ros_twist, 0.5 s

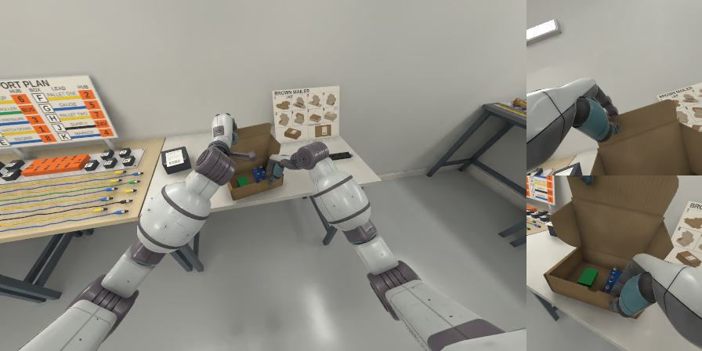R 708 -103 915, -8 36 -93, 97 24 1, 0, tips 20 48 153, 26 64 154, 6 66 153. L 777 32 1123, 76 -19 -62, -65 -18 -74, 0, tips 22 -48 152, 30 -68 154, 5 -65 153. Base. Head -7 45. Camera 175 -10 1482, 70 -9 -71, -12 -99 0

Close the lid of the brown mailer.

right_twist: {linear: {x: 0.000, y: 0.000, z: 0.000}, angular: {x: 0.00, y: 0.00, z: 0.00}}
right_gripper: {position: 0.000}
right_thumb: {thumb_x: 0.000, thumb_y: 0.000, thumb_z: 0.000}
right_index: {index_x: 0.000, index_y: 0.000, index_z: 0.000}
right_middle: {middle_x: 0.000, middle_y: 0.000, middle_z: 0.000}
left_twist: {linear: {x: -0.031, y: -0.009, z: -0.029}, angular: {x: 0.17, y: -0.65, z: 0.01}}
left_gripper: {position: 0.000}
left_thumb: {thumb_x: 0.000, thumb_y: 0.000, thumb_z: 0.000}
left_index: {index_x: 0.000, index_y: 0.000, index_z: 0.000}
left_middle: {middle_x: 0.000, middle_y: 0.000, middle_z: 0.000}
cmd_vel: {linear: {x: 0.000, y: 0.000}, angular: {z: 0.000}}
head: {pan: 0.00, tilt: 0.00}
